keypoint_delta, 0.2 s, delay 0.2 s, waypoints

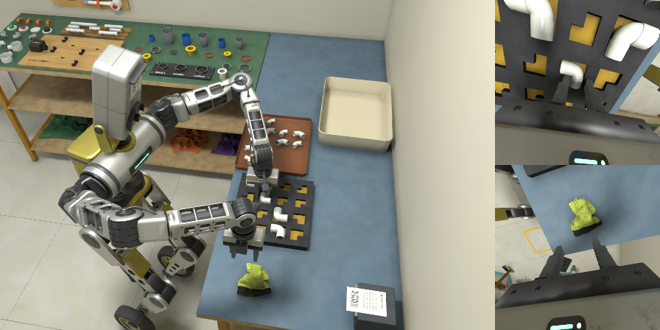R -27 1108 675, 0 100 0, 98 0 -19, 55. L 34 1254 1027, 0 100 0, -99 0 15, 29. Base. Camera 1292, -1 73 68, 100 2 0

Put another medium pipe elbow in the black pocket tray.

R501501500500500500500500500 L497459516495500503509500500 B500500500
